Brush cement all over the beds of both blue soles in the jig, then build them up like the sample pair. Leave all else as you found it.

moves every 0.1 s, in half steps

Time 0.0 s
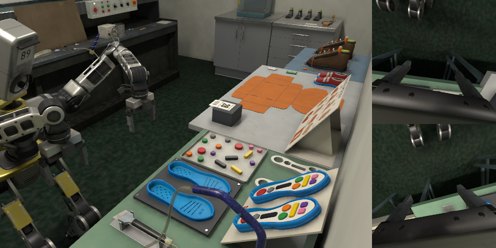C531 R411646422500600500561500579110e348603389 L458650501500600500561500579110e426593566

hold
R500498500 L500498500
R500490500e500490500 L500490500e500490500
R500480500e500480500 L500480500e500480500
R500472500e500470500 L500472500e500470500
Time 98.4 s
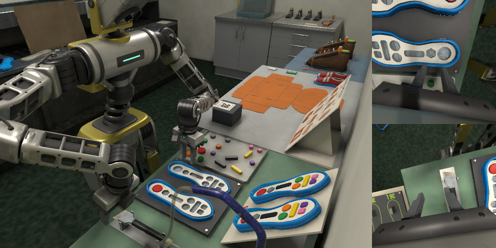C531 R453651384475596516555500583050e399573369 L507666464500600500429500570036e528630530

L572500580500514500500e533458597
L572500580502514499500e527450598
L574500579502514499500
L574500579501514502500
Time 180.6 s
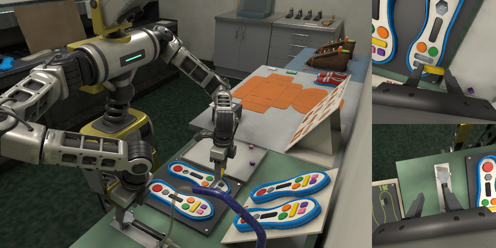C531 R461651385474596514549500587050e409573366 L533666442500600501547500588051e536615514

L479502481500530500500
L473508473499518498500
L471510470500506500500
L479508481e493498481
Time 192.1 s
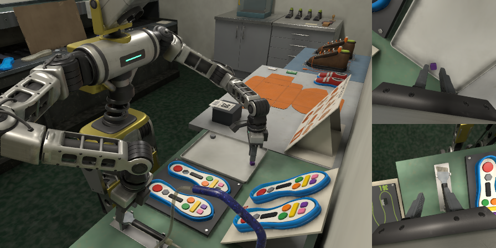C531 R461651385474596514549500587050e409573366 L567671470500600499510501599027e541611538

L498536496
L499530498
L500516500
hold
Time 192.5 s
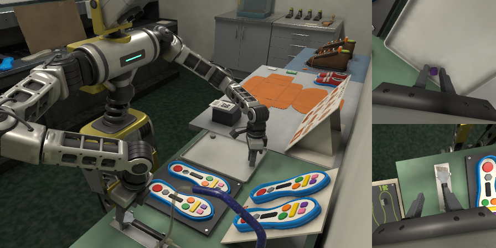C531 R462651385474596514549500587050e409573366 L567676470499600500508500600027e540613536

L500500500
L500500500500500500486
hold
hold
hold
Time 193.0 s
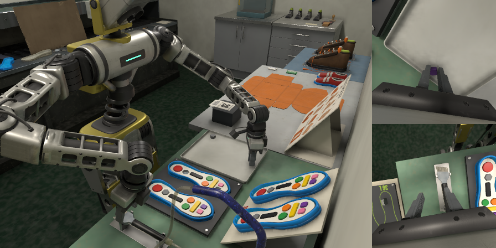C531 R462651385474596514549500587050e409573366 L567676470499600500508500600019e540613536

L500488500e506490504
L500468500500500500492
L491454491
L472454471500502500500
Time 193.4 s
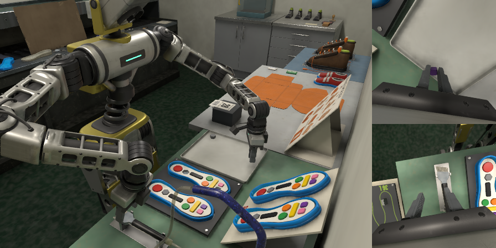C531 R462651385474596514549500587050e409573366 L566671469499600500508500600019e542611537

L460466460500512500500
L461482462500524500500
L461496462500534500500
L454498453500536500500
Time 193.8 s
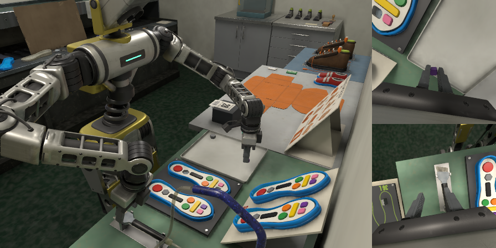C531 R461651385474596514549500587050e409573366 L558666461500600500523500597019e542611531

L448498445500538500500
L442500442500538500500
L439502441500536500500
L438500439500536500500e489498443
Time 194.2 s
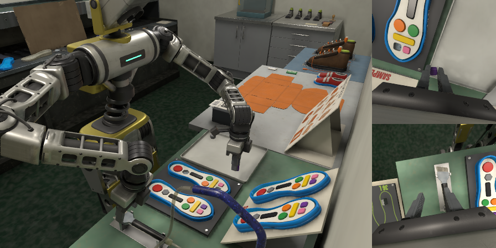C531 R462651385474596514549500587050e409573366 L546666449500600500549500587019e540612521

L445500445500536500500e489494447
L461500457500536500500
L468500467500534500500
L465500466498528501500
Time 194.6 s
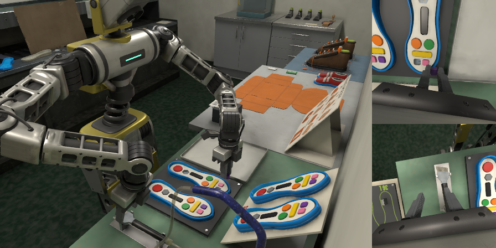C531 R462651385474596514549500587050e409573366 L536666439500600500570500571019e538611511

L462504463498520501500
L463510462
L472512471
hold
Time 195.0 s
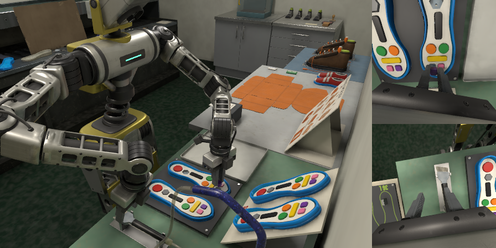C531 R461651385474596514549500587050e409573366 L529668432499600500576500565019e534612504

hold
hold
L500500500
hold
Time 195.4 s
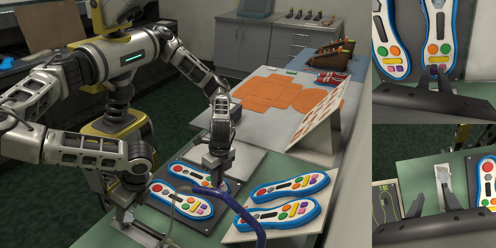C531 R462651385474596514549500587050e409573366 L529668431499600500576501565019e534612504

L500510500502500499500
L501518502
L501520502
L501516502499500498500
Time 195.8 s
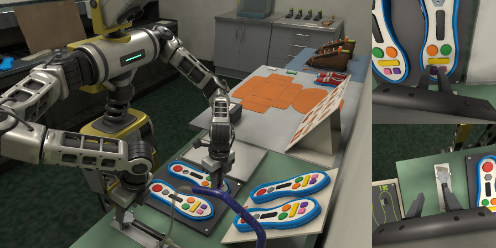C531 R462651385474596514549500587050e409573366 L529671432500600500576500565019e533613504

L500510500
L500504500500500500510
L500500500500500500506
hold
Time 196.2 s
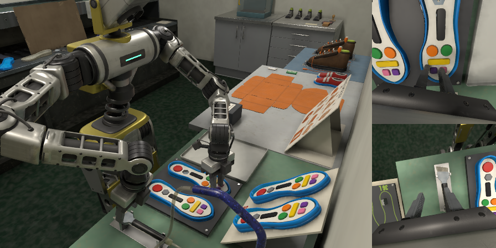C531 R461651385474596514549500587050e409573366 L529672432500600500576500565025e533613504

hold
L500498500
L500482500
L501466506
L503468537500498500500
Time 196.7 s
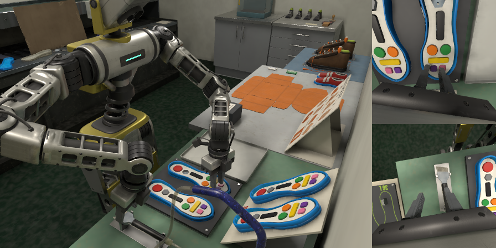C531 R461651385474596514549500587050e409573366 L529668432501600500576500565025e534612504

L504482570500494500510
L505494587501484502500e526506583
L505498591501474502500
L504500597500472500500
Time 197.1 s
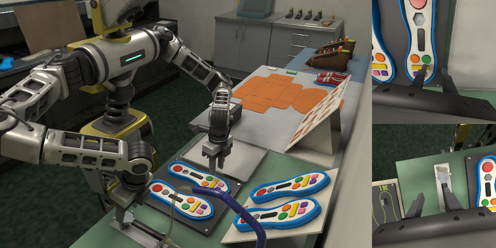C531 R462651385474596514549500587050e409573366 L530666449500600500568500573035e539614521

L504500603500476500500
L506500606500478500500
L506500606503478501500
L506502606503478501500
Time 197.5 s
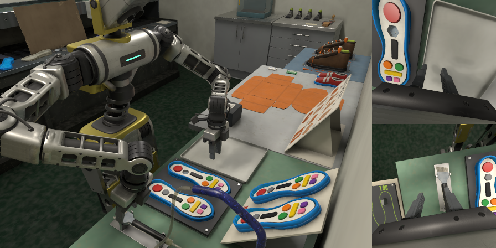C531 R462651385474596514549500587050e409573366 L531666471500600500555500584035e539613543

L505502605500478500500
L505500605500478500500
L505500605500478500500
L505500600501476502500
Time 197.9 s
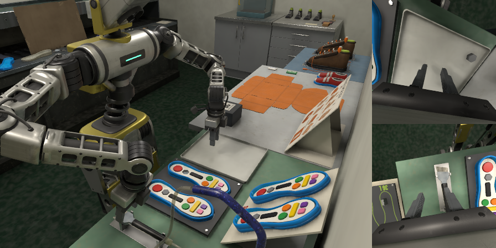C531 R462651385474596514549500587050e409573366 L532666494501600500540500592035e535606566

L504500594501474502500
L504502585500476500500
L504504576502482499500
L504512563502490499500
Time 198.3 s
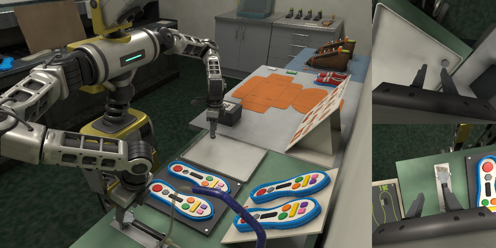C531 R461651385474596514549500587050e409573366 L533666512500600500524500597035e529594582

L504518549
L501514529
L501504511
hold
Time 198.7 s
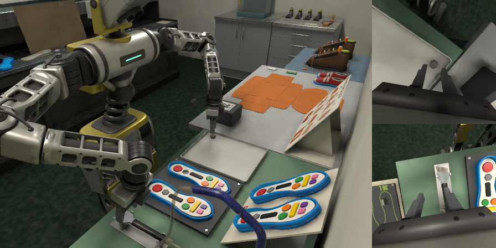C531 R461651385474596514549500587050e409573366 L534669519501600500523500597035e527589587

hold
L501514497
L501528497499500503500
L499530498
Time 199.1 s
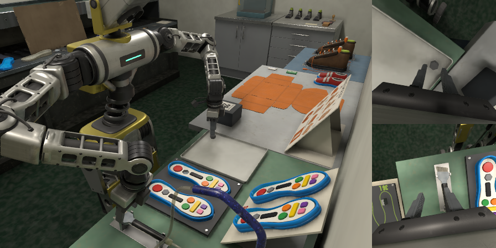C531 R461651385474596514549500587050e409573366 L534671519500600500523500597035e527590586

L500524500
L500520500
L500516500
L500510500
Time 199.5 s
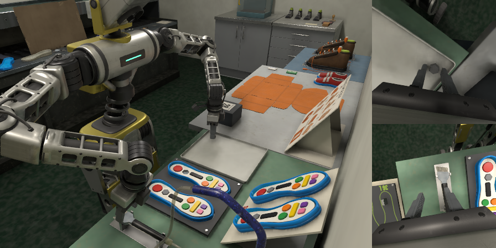C531 R462651385474596514549500587050e409573366 L534676519499600500523500597035e527593585

hold
hold
L500500500500500500484
hold
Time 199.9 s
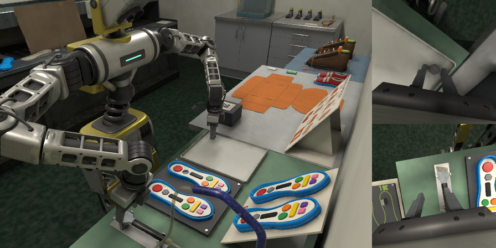C531 R461651385474596514549500587050e409573366 L534676519499600500523500597033e527593585

hold
L500500500500500500494
L500496500
L500478500
